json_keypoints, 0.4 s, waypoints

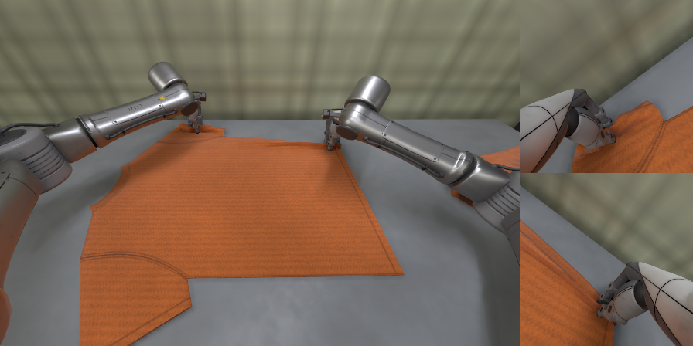R 724 -232 818, 0 0 -100, 100 0 0, 0, tips 17 40 135, 25 53 135, 8 54 136, -11 51 132. L 831 231 818, 0 0 -100, -100 0 0, 0, tips 17 -41 136, 26 -56 136, 7 -56 136, -11 -52 132. Base. Head 0 42. Camera 138 0 1222, 74 0 -67, 0 -100 0
{"right": {"points": [724.0, -231.9, 938.1, 714.1, -231.7, 818.1, 734.1, -231.7, 818.1], "thumb": [16.7, 39.8, 135.5], "index": [25.4, 53.3, 135.4], "middle": [8.0, 54.3, 135.9], "ring": [-11.1, 51.3, 131.7]}, "left": {"points": [830.9, 230.8, 938.1, 821.1, 230.8, 818.1, 841.1, 230.9, 818.1], "thumb": [16.8, -40.9, 135.7], "index": [25.9, -55.6, 136.0], "middle": [7.0, -56.2, 136.4], "ring": [-11.0, -51.7, 131.6]}, "base": [0.0, 0.0, 0.000], "head": [0.000, 0.735]}

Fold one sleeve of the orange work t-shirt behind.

{"right": {"points": [724.2, -231.4, 935.9, 714.0, -231.1, 816.0, 734.0, -231.1, 815.9], "thumb": [21.7, 80.2, 115.5], "index": [19.3, 32.0, 125.7], "middle": [5.7, 42.7, 129.9], "ring": [-11.1, 51.2, 131.7]}, "left": {"points": [831.2, 229.9, 937.5, 820.8, 230.2, 817.5, 841.3, 230.2, 817.5], "thumb": [22.6, -81.7, 115.8], "index": [19.5, -34.1, 126.1], "middle": [5.8, -43.0, 129.4], "ring": [-11.0, -51.5, 131.6]}, "base": [-0.1, 0.0, 0.000]}
